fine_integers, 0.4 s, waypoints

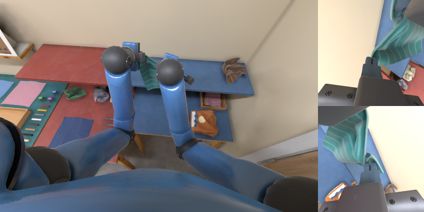R 556 22 1342, 80 7 -60, 60 -22 77, 3. L 571 144 1375, 83 -7 -55, -56 0 -83, 2. Base. Camera 98 7 1755, 51 6 -86, 11 -99 0
55580,2235,134242,18762,15468,9976,259,57135,14368,137467,-16112,16762,-9314,190,0,0,0

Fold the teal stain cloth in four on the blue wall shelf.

57935,2223,134537,19394,14994,9891,182,59572,14748,138242,-16151,16573,-9252,0,58,4,0
